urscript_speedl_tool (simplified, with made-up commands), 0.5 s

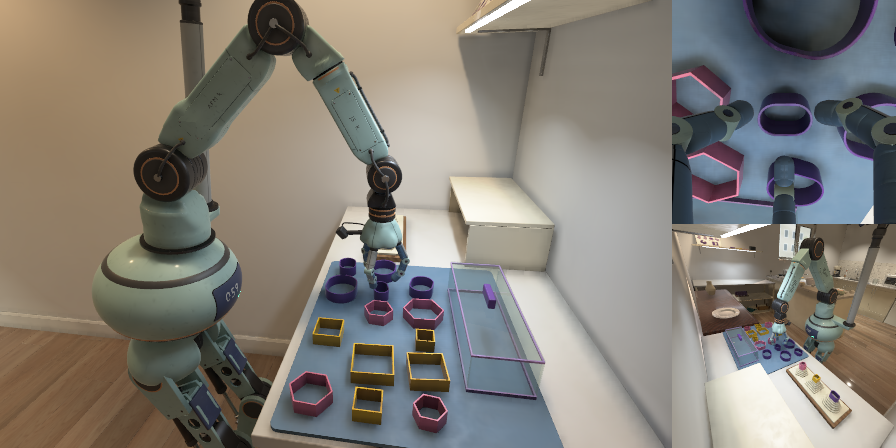R 95 461 785, -1 100 0, 50 1 87, 54, tips 0 -35 146, 30 18 146, -30 18 146. Base. Camera 525, -1 38 92, 100 2 0

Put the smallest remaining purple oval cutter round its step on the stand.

speedl(in_tool([0.000, 0.002, 0.060, 0.00, 0.00, 0.00]), a=5)
rq_move(157)
set_thumb([0.000, 0.000, 0.000])
set_index([0.000, 0.000, 0.000])
set_middle([0.000, 0.000, 0.000])
set_base([0.000, 0.000, 0.000])
